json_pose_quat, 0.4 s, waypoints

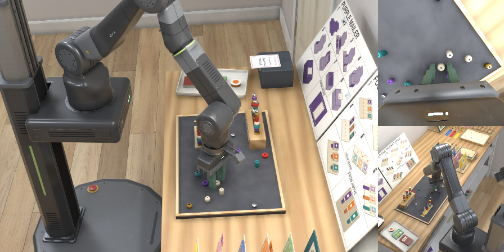R 488 -306 25, 0 0 -100, -57 -82 0, 29. Camera 597 -1517 1244, -11 76 -64, 99 9 -6
{"arm": {"position": [0.488, -0.306, 0.025], "rotation": [0.001, -0.954, 0.300, 0.002], "gripper": 0.029}}

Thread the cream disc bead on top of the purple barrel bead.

{"arm": {"rotation": [0.001, -0.954, 0.300, 0.000], "gripper": 0.000}}
